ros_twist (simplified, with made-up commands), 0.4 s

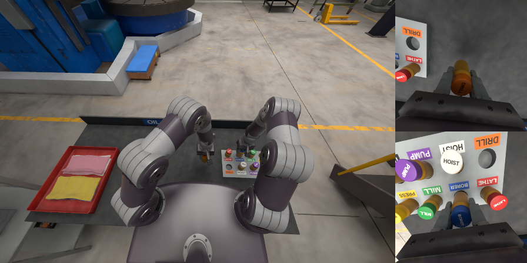R 412 -266 93, 0 0 -100, -3 100 0, 38. L 347 -26 133, 0 0 -100, -3 100 0, 38. Base. Camera 15 1 879, 57 3 -82, 5 -100 0

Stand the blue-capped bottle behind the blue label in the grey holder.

right_twist: {linear: {x: 0.001, y: 0.000, z: -0.010}, angular: {x: 0.00, y: 0.00, z: 0.00}}
right_gripper: {position: 0.034}
left_twist: {linear: {x: 0.000, y: 0.000, z: 0.000}, angular: {x: 0.00, y: 0.00, z: 0.00}}
left_gripper: {position: 0.034}
cmd_vel: {linear: {x: 0.000, y: 0.000}, angular: {z: 0.000}}
